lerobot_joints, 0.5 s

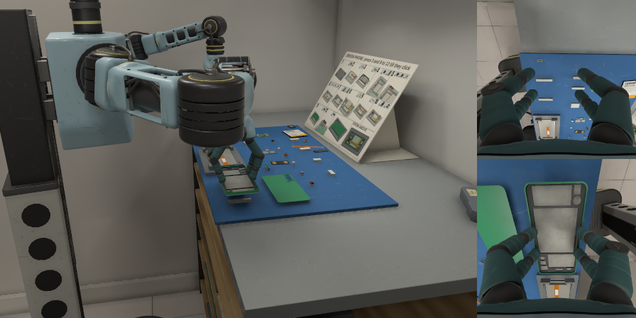R joints 82 74 -83 142 88 -92 -100, 316 -220 63, 1 0 -100, -98 20 -1, 52, tips 19 -34 131, 19 34 131, -19 34 131, -19 -34 131. L joints 85 66 -71 105 -88 104 29, 456 307 138, 0 -1 -100, 98 -19 0, 58, tips 19 37 131, 19 -38 131, -19 -38 131, -19 37 131. Torso joints 649. Base. Camera 2 -1026 401, 35 88 -33, 93 -37 -1
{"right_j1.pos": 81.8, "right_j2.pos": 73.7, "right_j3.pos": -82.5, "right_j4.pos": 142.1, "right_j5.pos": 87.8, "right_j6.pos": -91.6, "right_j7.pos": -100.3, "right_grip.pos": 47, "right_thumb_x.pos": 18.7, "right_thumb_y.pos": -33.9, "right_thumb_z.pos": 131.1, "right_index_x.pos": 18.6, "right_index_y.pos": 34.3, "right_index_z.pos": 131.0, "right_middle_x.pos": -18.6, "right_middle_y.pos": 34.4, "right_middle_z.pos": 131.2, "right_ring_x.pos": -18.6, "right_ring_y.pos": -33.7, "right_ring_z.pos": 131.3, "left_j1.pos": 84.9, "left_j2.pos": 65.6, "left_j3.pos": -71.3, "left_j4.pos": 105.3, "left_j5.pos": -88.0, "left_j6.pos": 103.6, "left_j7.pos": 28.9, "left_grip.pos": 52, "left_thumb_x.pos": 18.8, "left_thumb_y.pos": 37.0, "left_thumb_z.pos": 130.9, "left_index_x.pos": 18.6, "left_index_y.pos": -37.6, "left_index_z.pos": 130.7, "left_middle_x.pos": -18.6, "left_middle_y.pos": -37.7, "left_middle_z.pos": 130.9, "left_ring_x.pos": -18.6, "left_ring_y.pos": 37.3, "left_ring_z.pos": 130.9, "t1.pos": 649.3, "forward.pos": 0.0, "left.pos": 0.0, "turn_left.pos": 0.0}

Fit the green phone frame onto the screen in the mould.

{"right_j1.pos": 82.2, "right_j2.pos": 68.1, "right_j3.pos": -82.1, "right_j4.pos": 140.7, "right_j5.pos": 88.3, "right_j6.pos": -92.8, "right_j7.pos": -96.3, "right_grip.pos": 33, "right_thumb_x.pos": 18.7, "right_thumb_y.pos": -22.1, "right_thumb_z.pos": 129.1, "right_index_x.pos": 18.6, "right_index_y.pos": 16.0, "right_index_z.pos": 127.9, "right_middle_x.pos": -18.6, "right_middle_y.pos": 16.3, "right_middle_z.pos": 127.9, "right_ring_x.pos": -18.6, "right_ring_y.pos": -15.1, "right_ring_z.pos": 128.1, "left_j1.pos": 84.9, "left_j2.pos": 65.6, "left_j3.pos": -71.3, "left_j4.pos": 105.1, "left_j5.pos": -88.1, "left_j6.pos": 103.6, "left_j7.pos": 28.8, "left_grip.pos": 53, "left_thumb_x.pos": 18.8, "left_thumb_y.pos": 37.2, "left_thumb_z.pos": 131.0, "left_index_x.pos": 18.6, "left_index_y.pos": -37.2, "left_index_z.pos": 130.7, "left_middle_x.pos": -18.6, "left_middle_y.pos": -37.3, "left_middle_z.pos": 130.9, "left_ring_x.pos": -18.6, "left_ring_y.pos": 38.0, "left_ring_z.pos": 131.1, "t1.pos": 649.4, "forward.pos": 0.1, "left.pos": 0.1, "turn_left.pos": 0.0}
